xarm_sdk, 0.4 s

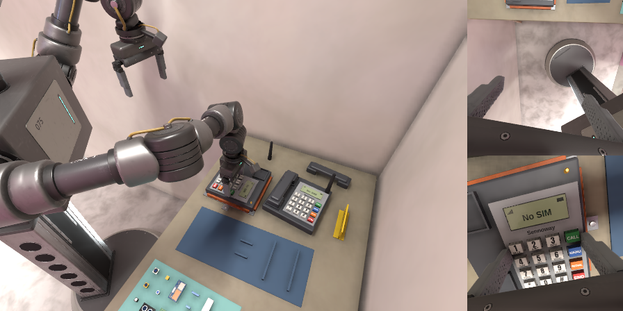R 596 -62 53, 0 0 -100, -61 -79 0, 97. L 373 71 394, 0 0 -100, -76 -65 0, 110. Base. Camera 495 -614 754, 12 69 -71, 98 -19 -1
right.set_servo_cartesian([595.5, -61.7, 52.9, 180.0, -0.3, -37.9])
right.set_gripper_position(746)
left.set_servo_cartesian([372.7, 70.6, 394.5, -179.8, 0.0, -49.3])
left.set_gripper_position(850)
base.move(0.0, 0.0, 0.0)

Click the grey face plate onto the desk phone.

right.set_servo_cartesian([594.7, -61.8, 60.5, 179.6, 0.0, -37.8])
left.set_servo_cartesian([375.5, 70.3, 394.4, -179.9, 0.1, -49.3])
